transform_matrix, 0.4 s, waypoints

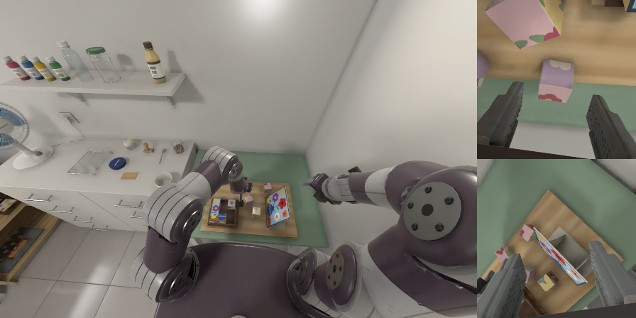R 352 -258 341, 49 0 -87, -55 -77 -31, 66. L 503 11 91, 55 -11 -83, 19 98 0, 66. Base. Camera 19 6 873, 65 5 -75, 8 -100 0
right matrix: 0.673 -0.554 0.489 0.352 -0.634 -0.773 -0.003 -0.258 0.380 -0.308 -0.872 0.341; gripper: 0.066
left matrix: -0.814 0.191 0.549 0.503 0.159 0.982 -0.106 0.011 -0.559 0.001 -0.829 0.091; gripper: 0.066
base: 0.000 0.000 0.000

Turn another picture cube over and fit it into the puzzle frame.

right matrix: 0.674 -0.554 0.489 0.352 -0.634 -0.773 -0.003 -0.258 0.380 -0.308 -0.872 0.341
left matrix: -0.814 0.192 0.549 0.542 0.160 0.981 -0.106 0.004 -0.559 0.002 -0.829 0.044
